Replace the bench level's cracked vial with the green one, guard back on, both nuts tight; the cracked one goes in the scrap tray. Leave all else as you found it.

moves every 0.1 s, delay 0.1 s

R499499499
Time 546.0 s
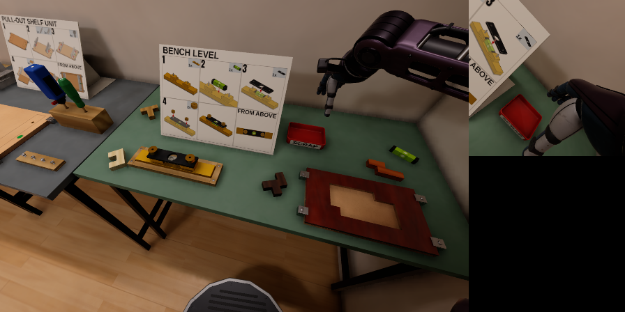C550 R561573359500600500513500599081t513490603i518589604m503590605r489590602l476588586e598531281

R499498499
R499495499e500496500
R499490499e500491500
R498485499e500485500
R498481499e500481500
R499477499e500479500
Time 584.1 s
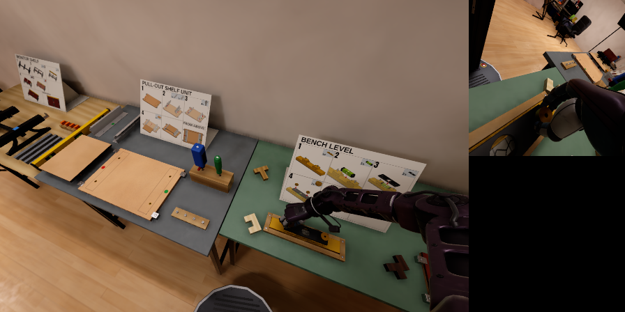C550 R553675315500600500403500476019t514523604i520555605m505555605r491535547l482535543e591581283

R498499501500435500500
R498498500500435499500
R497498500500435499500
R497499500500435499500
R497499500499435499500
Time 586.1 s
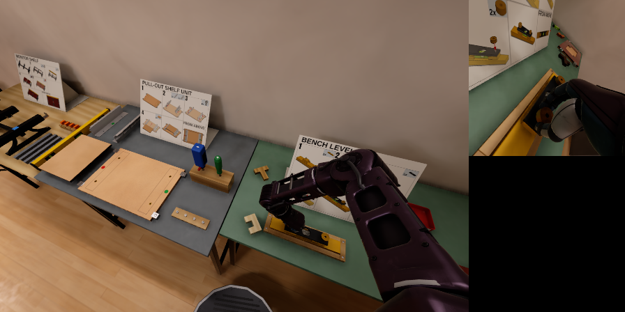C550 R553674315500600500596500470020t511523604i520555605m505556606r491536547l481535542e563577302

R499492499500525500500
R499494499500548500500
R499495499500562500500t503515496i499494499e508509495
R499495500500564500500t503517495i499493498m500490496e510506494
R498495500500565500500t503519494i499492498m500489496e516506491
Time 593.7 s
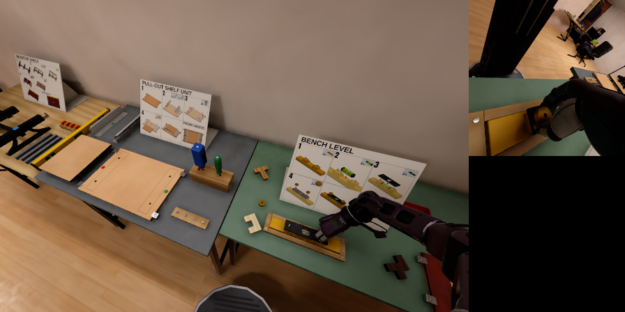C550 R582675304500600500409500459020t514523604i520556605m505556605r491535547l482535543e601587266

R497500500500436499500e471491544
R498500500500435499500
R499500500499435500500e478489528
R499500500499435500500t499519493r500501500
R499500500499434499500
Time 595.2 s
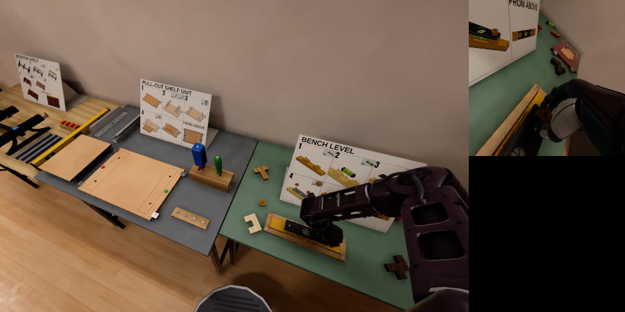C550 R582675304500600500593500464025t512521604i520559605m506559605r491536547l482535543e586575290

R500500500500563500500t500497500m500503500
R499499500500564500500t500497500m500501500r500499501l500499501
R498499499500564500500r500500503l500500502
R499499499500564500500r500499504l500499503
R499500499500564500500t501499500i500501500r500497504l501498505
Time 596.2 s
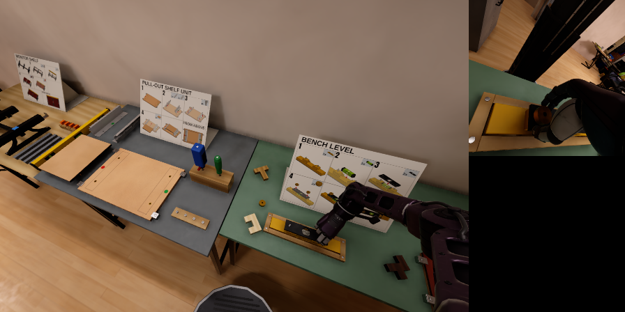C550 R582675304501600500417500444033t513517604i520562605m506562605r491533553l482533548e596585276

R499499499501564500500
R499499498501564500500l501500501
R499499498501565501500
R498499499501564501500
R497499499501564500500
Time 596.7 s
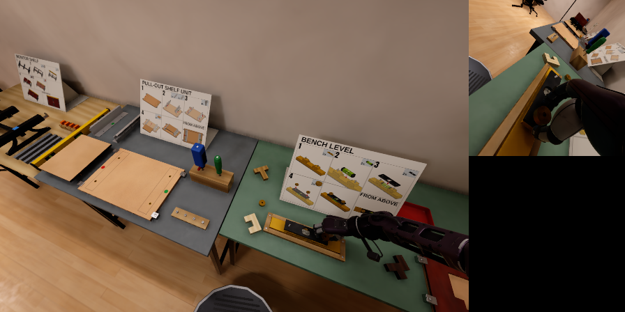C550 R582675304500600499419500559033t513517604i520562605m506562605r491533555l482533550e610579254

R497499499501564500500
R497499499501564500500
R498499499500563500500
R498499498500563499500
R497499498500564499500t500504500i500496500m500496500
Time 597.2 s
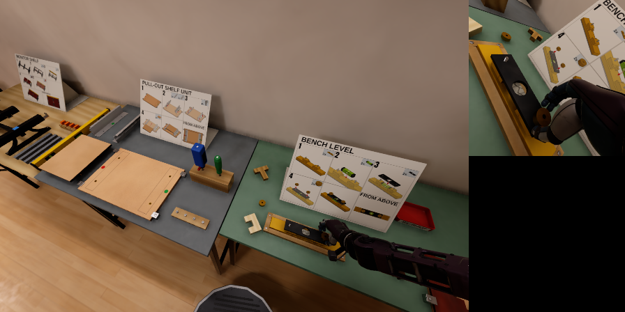C550 R582675305499600500505500600033t513517604i520562605m506562605r491533555l482533550e612579251

R496500499500564499500e483526516
R496500499500556499500i500496500m500496500e482523519
R496499499500534499500t500498500i500496500m500496500
R497499499500513499500i500496500m500496500
Ri500496500
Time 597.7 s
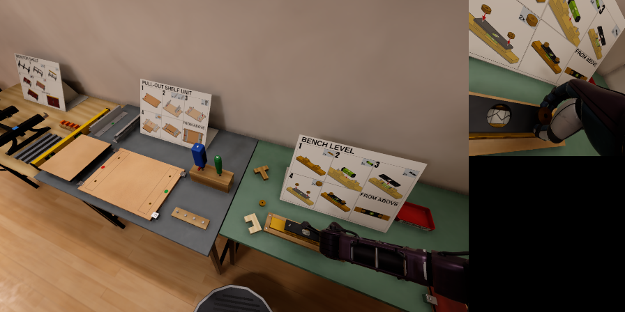C550 R582675304500600500579500561026t512518604i520557605m506557605r491533555l482533550e605589256

Rt501505500i500499500m500499500
Rt501513498i499497499m499496498r500501498l500500499
Rt502521495i499493498m499492497r500500497l500500498
Rt502520494i499491497m499490496
R499499500500482500500t502520494i499489497m500488496r500500498l501500498
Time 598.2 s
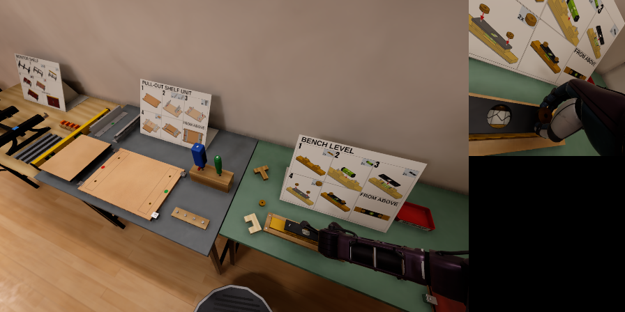C550 R582675304500600500579500561020t512523604i520556605m505556605r491534553l482533548e605589256

R499499501500458500500r500500498l501500498
R500499501500442500500r500500498e518475484
R499499500500436500500t501521493r500500498l500500498
R499499500500435500500
R499499500500435500500r500500498l500500498
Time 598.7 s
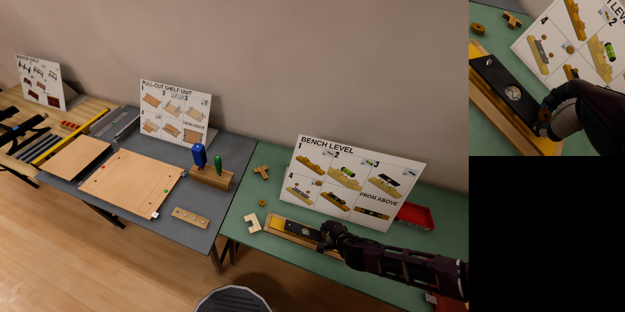C550 R582675304500600500501500600019t514522604i520554605m505554605r492533550l482533545e611580250

R499499501500435500500
R499499501500436500500
R499499501500435500500e493507515
R500499501500435500500t499520493i499492497m500491496r500501499l500501499
R500500500499436500500
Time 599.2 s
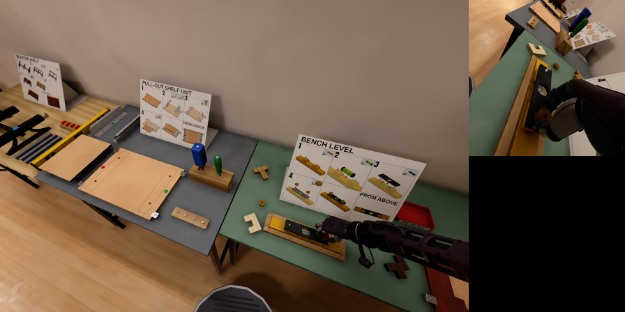C550 R582675304500600501411500545019t515522604i520554605m505554605r492533549l482533544e610579256

R499500501499435500500t498519494i499492498
R499499501499436500500
R499499501500436500500t498520493i498491497m499490496r500501499l500501499
R499500501500435499500
R499499501500435499500
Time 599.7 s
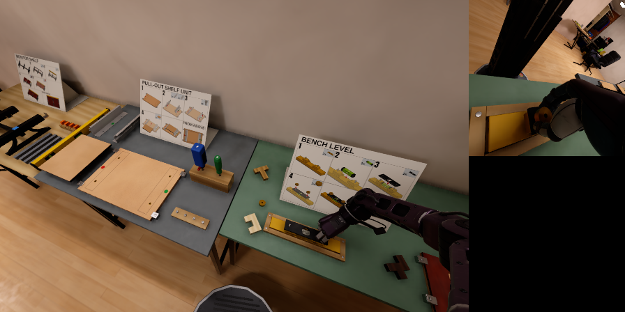C550 R582675303500600501420500440019t514523604i520554605m505555605r492535547l482535543e597584274

R498499501499435499500e471495535
R498499501499435499500r499501500
R498499501500436499500
R498499501500436500500e486488519
R498499501500436500500
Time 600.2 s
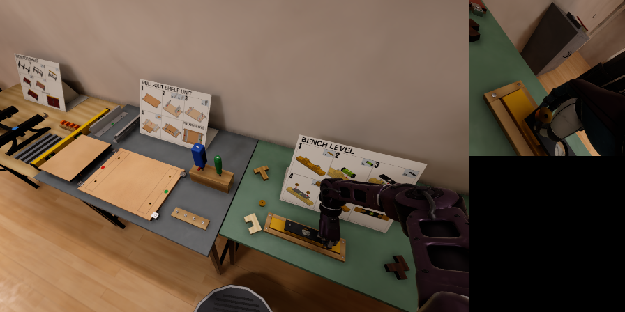C550 R582675303500600500517500402019t513523604i520554605m505555605r491536547l482535543e587581286

R498499501500435500500
R498499500500435500500
R498499500500436500500t498518494i499492498e501490504
R498499500500453500500t499508498i500496499m500495498
R498499499500477500500t500499500i500501500m500501500
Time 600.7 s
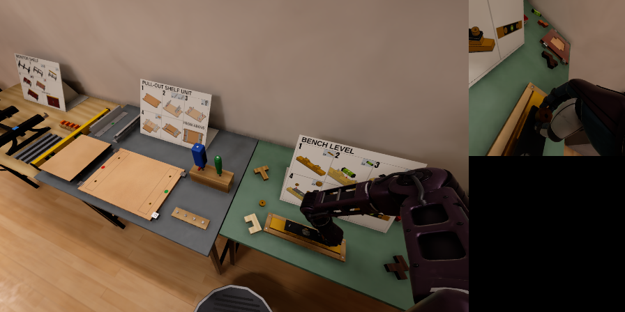C550 R582675304500600500594500465020t513523604i520554605m505556605r491536547l482535543e586575290

Rt500497500i500503500m500502500
Rt500498500m500502500
hold
Rt500498500i500502500m500502500
R499500500500517500500t500496500i500504500m500504500r500500501l500499503
R499500500500542499500r500498505
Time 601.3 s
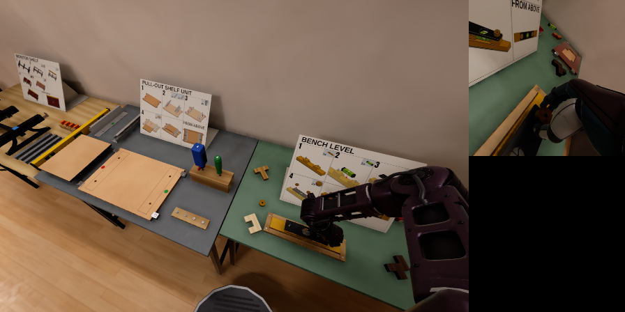C550 R582675304500600500595500469026t513520604i520558605m504559605r491536547l482535543e586575290

R500500500500559499500i500503500m501503500r500499504l501498505
R499500499500563500500l500499502
R499499499501564500500r500500502l500500501
R499499499501564500500l500500501
R499499499500563500500e508508488
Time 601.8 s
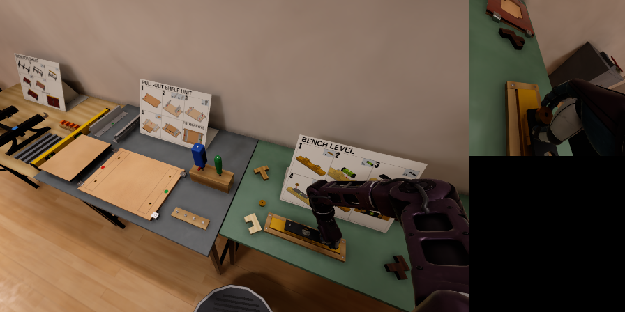C550 R582675304501600500534500406033t513516604i520562605m505562605r491534552l481533547e587581287

R499500499500563501500r500500502
R499499500501563500500l501500501
R499500499501563500500l501500501
R499499499501564500500r500500502l501500501e528496470
R499499499501564500500l500500501
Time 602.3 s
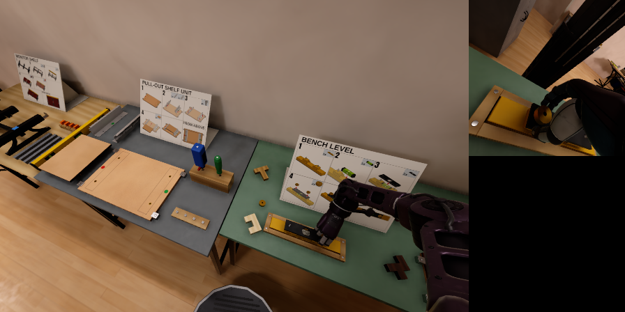C550 R582675304501600500424500435033t513516604i520562605m505562605r491534554l482533549e597583275

R499499499501564500500l500500501
R499499498501564501500l500500501
R498499498501563501500
R498499498501564500500
R498499499501564500500
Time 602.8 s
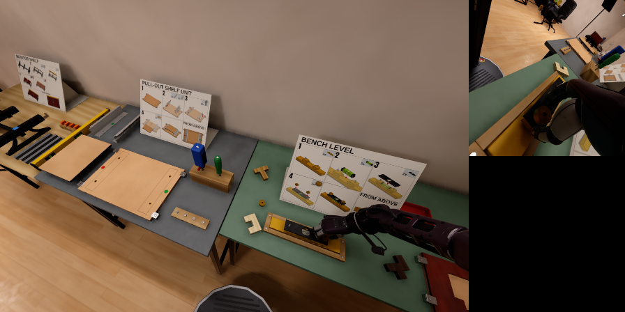C550 R582675304500600499408501539033t513516604i520562605m505562605r491534556l482533550e610579257

R498499499501564500500
R497499499501564500500
R497499499501564500500
R497499498500564500500
R497499498500564499500t500501500i500499500m500497500
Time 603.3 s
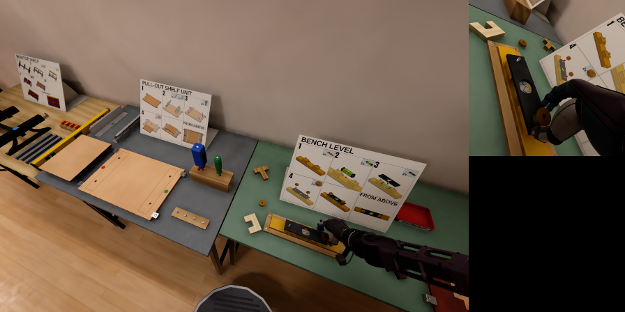C550 R582675304500600500494500600033t513516604i520562605m505562605r491534556l482533550e611580249

R497500499500564499500t500504500i500496500m500495500e485525512
R497500499500562499500m500495500
R496499499500545499500t500504500i500496500m500495500
R496499499500522499500t500499500i500496500m500495500
R497499500500506499500i500496500
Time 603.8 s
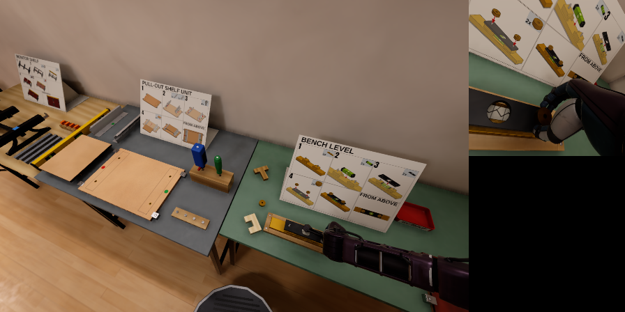C550 R582675304499600500578501563025t512519604i520557605m505556605r491534556l482533550e605590254

R498499500t501505500i500499500m500498499
Rt501513498i499496499m499495498r500500498l500500498
Rt502521495i499493498m499491496l501500498
Rt502519494i499492497m499490496r500500497
Rt501516496i499491498m500489496l501501498
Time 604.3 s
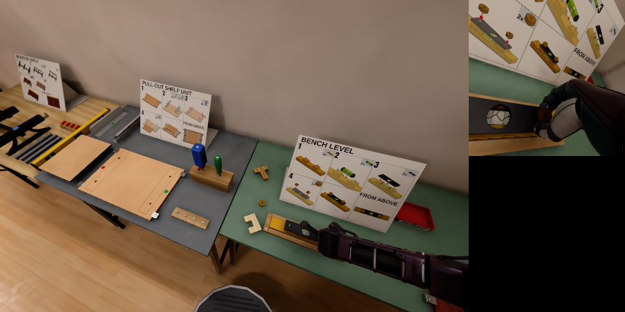C550 R582675304500600500579500561020t513522604i520555605m505555605r491534554l482533548e605591254

R498499501t500514496i499492498m500490496r500500498
Rr500500498l500500498
Ri499493498r500500498l500500498
Rt501516495m500490496r500500498
Rt501518494i499491497m500489495r500500498l500500498
R498499500500492500500t502521493i498490497m500487495r500501498
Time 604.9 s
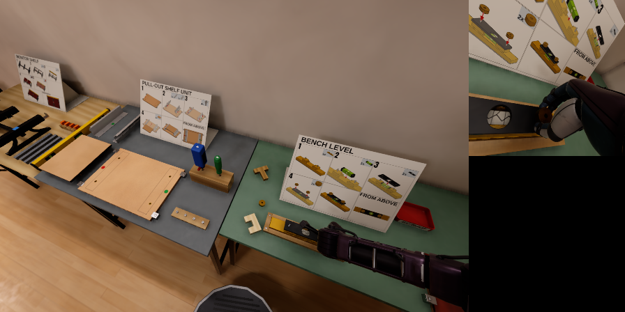C550 R582675304500600500579500561020t512522604i520554605m505555605r491534550l482534545e604591255

R499499501500470500500r500501498l500501498e511486492
R499499501500449500500t502520494m499488495r500501498
R499499500500438500500t501515496i500494499m499491497r500501498
R499499500500436500500t501517495i500494498e514476489
R499499500500436500500t501518494m500491496r500501499
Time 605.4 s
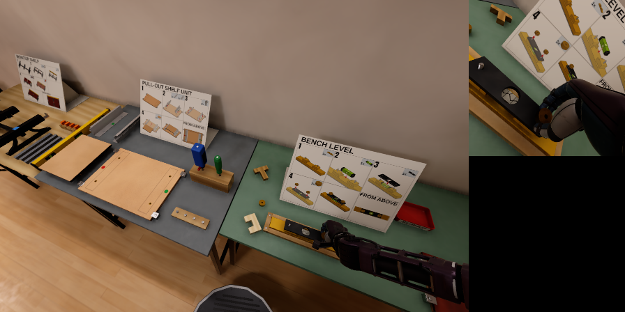C550 R581675304500600500511500599020t512521604i520553605m504554605r492536547l482535543e611581250

R499499500500435500500t501518495
R499499501500436500500t501517495i499495498
R499499501500436500500t501518494i499494498e495500519
R499499501500436500500
R499500501499435500500t500521493i499493498m500491496
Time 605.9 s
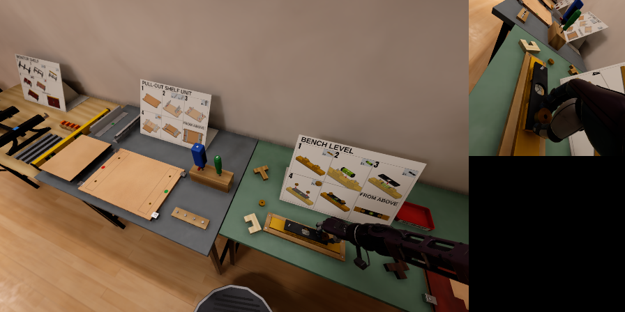C550 R581675304501600501416500554020t513521604i520553605m505553605r492536547l482535543e610578256

R499499501499436500500t500522493i499492498m500490496
R499499501499436500500
R499499502500436500500
R498499502500435499500t500520494
R498499502500435499500t499519494i498493497m500491496
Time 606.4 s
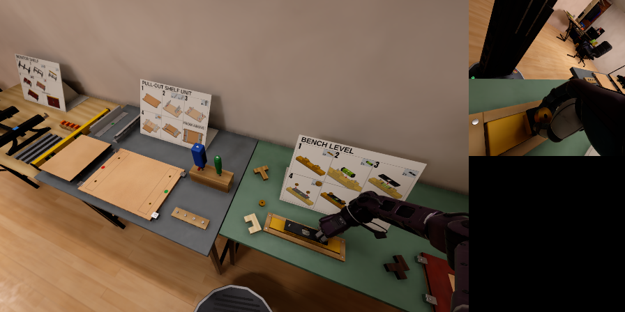C550 R582675303500600501414500449019t513522604i520553605m505554605r492536547l482535543e599583273

R498500501499436499500t499517495i498493498
R498500501499436499500t498516496i499494498m500492497e474496530
R498499502500435500500t499517495i499493498m500491497
R498499502500435500500
R498499501500436500500t499516495
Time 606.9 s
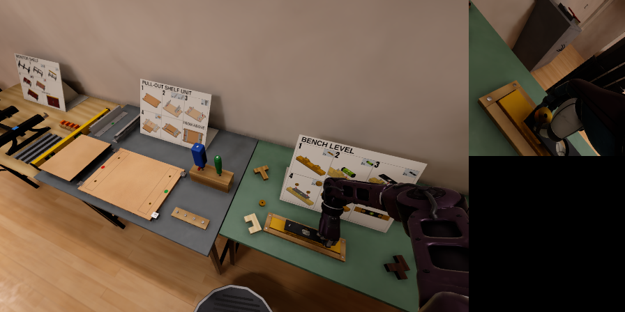C550 R582675304500600500508500400020t513522604i520554605m506555606r492536547l482535543e588581286

R498499501500436499500
R497500501500435500500
R497500500500435500500
R497500500500444500500t500510498i499495499m499493498e502493501
R497499500500466500500t500502500i500499500m500498500
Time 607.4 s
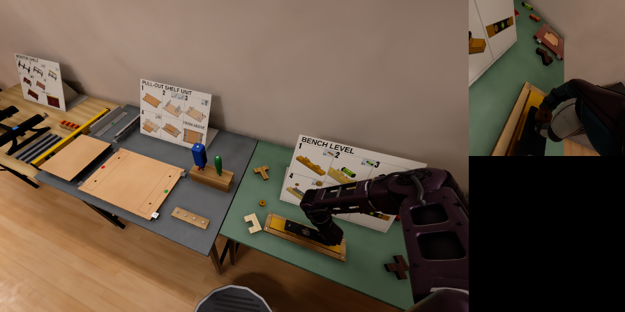C550 R582675304501600500592499460020t512522604i520554605m506555606r492536547l482535543e586575290

Rt500498500i500502500m500501500
R498500500t500497500i500503500m501503500
hold
hold
R499500499500507500500t500497500i500504500m500506499r500500501l500500501
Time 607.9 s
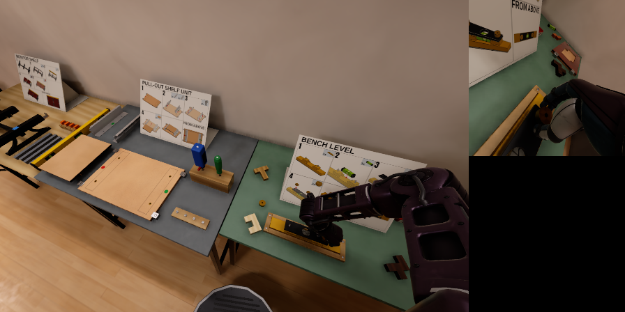C550 R582675304501600500595499470027t512519604i520558605m506559606r492536547l482535543e586575290

R499500499501529500500i500504500r500498503l500499503
R500500500501551500500m499504499r500498505
R499499500500562500500m499500500r500499503l501499505
R499499499500563501500r500500502l500500503
R499499499500564501500r500500502
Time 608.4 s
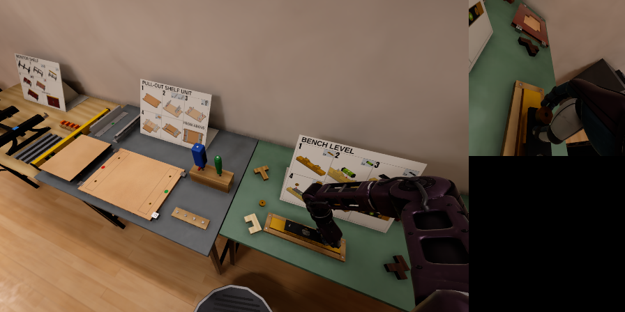C550 R582675304500600500545500411033t512517604i520562605m505563606r492534552l482533548e587580287

R499500499500564500500l500500501
R499500499500563500500r500500502l500500501e509505489
R499499499501563500500r500500502
R499499500501564500500
R499499499500564500500l501500501
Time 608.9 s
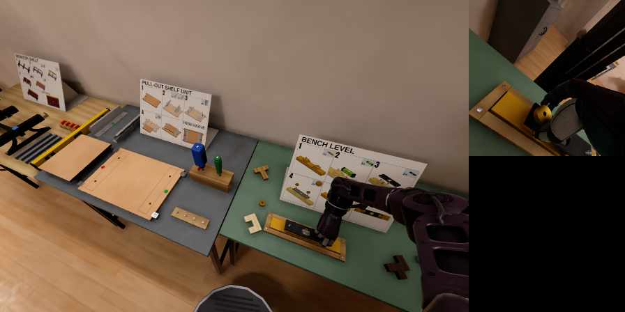C550 R582675304501600500440500420033t512517604i520562605m505563606r492534554l481534549e593583280

R500499498500564500500r500500501l501499501
R499499498501564500500
R499499498501564500500e530489459
R498499499501564500500
R498499499501563500500
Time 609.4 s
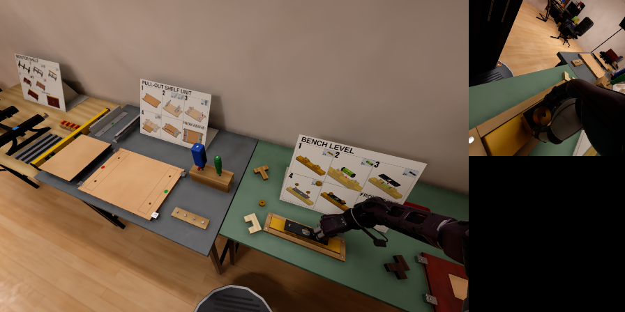C550 R582675304501600499402501518033t512517604i520562605m505563606r492534555l482533550e607580262

R498499499501564500500
R498499498501564500500
R498499498501564500500
R497499499501563500500
R497499499501564500500
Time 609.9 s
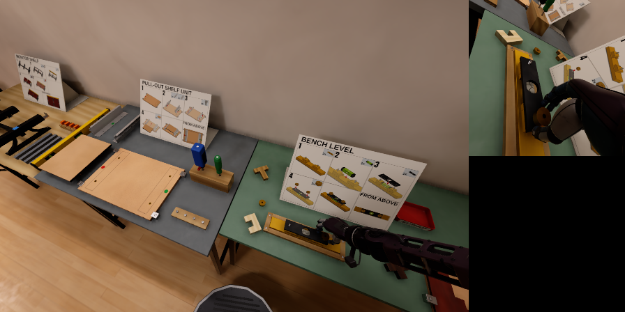C550 R582675305500600499472501596033t512517604i520562605m505563606r492534555l482533550e612577251

R498500498501564499500
R498500498500564499500t500505500i500495500m500494500
R497500499500564499500
R496499499500556499500i500495500m500494500
R496499499500534499500t501501500i500499500m500499500
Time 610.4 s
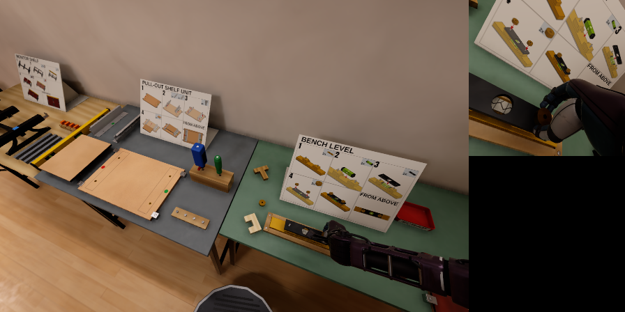C550 R582675304499600500572500570025t512519605i520557605m505557606r492534555l482533550e606588254

Rt502507498i499497499m500497498r500500499l500500499
Rt502514496i499494498m500494497r500500497l500500498
hold
Rl501500498
R498499501500482500500t502513497i499494499r500500498l501501498e506491496
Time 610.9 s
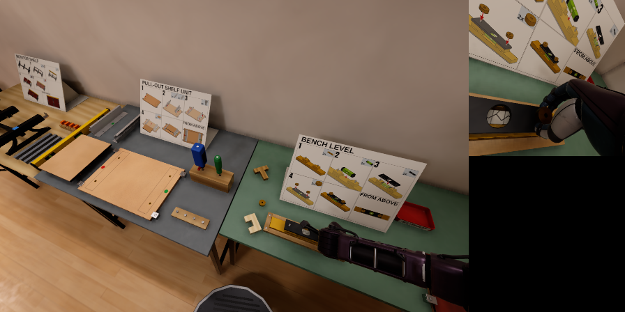C550 R582675304500600500579500561021t512522604i520555605m505555605r492534553l482533548e605590255

R498499501500458500500t502515496i499493498m500493498r500500498
R498498501500441500500i499492498r500500498l500500498
R498499501500436500500t503518495i499492498m500492498r500500498l500500498e516475486
R498499501500436500500t503520494i499491498m500491497r500500498
R498499501500436501500t503522493i499491497r500500498l500500498
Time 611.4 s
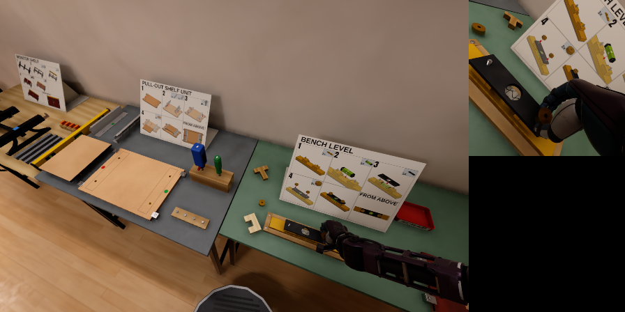C550 R581675305501600500511500599020t512522604i519554605m505554605r492534550l482533545e610582250

R498499501500436501500r500501498l500501498
R498499500500436501500
R498499500500436500500e493502521
R498499501499436500500
R498499501499436500500r499501499l500501500
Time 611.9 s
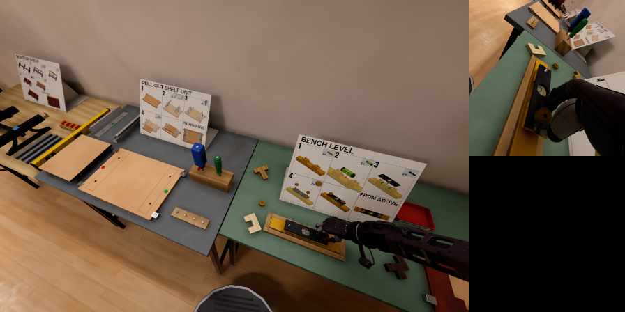C550 R582675304500600501416500554020t513522604i520554605m505554605r492535548l482534543e611577254

R498499501499436500500
R498499500499436500500
R498499500499436499500t500521493
R498499500499436499500
R498499500500436499500
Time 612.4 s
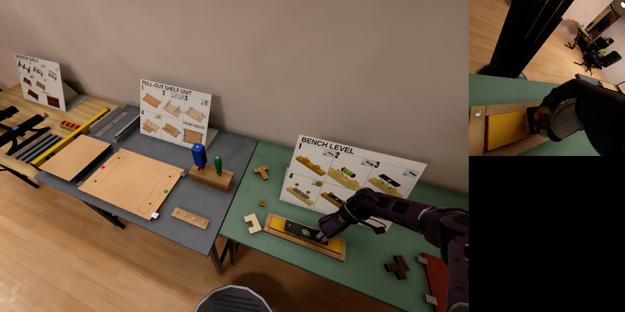C550 R582675303500600500414500449020t513522604i520555605m505554605r491536547l482535543e600582272

R498499500500436500500
R498499501500436500500
R498499501499436499500e481491522
R498499500500436499500
R498499500500436499500
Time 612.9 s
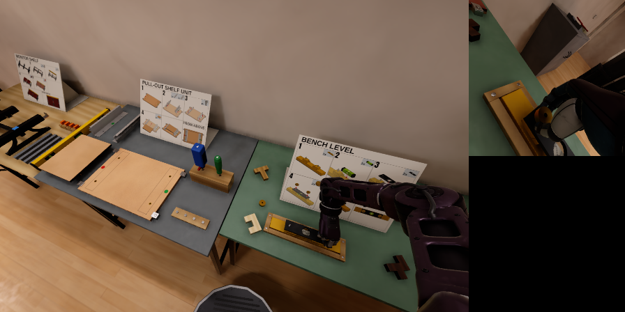C550 R582675304500600500508500400020t512523604i520555605m505555605r491536547l482535543e589582285

R498499500500436500500
R498499501500436500500
R499499500500437500500t501518494
R498499500500455500500t501508498i500496499m500496498e503494500
R498499500500478500500t500499500i500501500m500501500
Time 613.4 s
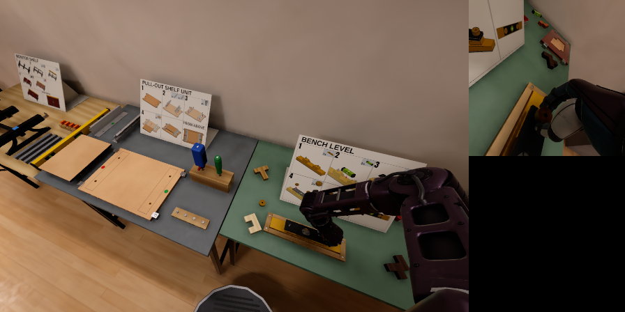C550 R582675304500600500592500461020t512523604i520555605m505555605r491536547l482535543e586575291

Rt500497500i500503500m500502500
Rm500502500
hold
Rt500498500i500502500m500502500
R499500500500517500500t500496500i500504500m500505500r500500501l500498502
